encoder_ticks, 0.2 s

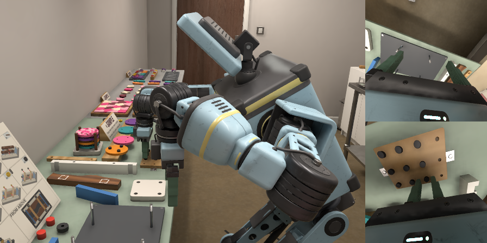R joints 108 44 -77 115 83 -97 77, 464 -188 37, 0 -1 -100, 15 99 -1, 25. L joints 136 76 -80 118 106 -110 46, 400 384 202, 0 0 -100, 0 100 0, 110. Torso joints 353. Base. Camera 448 1102 604, -10 -94 -32, -100 10 2
3273,2548,1168,3352,2989,941,2929,25,3600,2908,1135,3392,3250,798,2566,110,353,0,0,2048

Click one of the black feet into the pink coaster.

3260,2548,1163,3351,2976,952,2927,25,3599,2909,1135,3392,3250,798,2566,110,353,0,0,2048
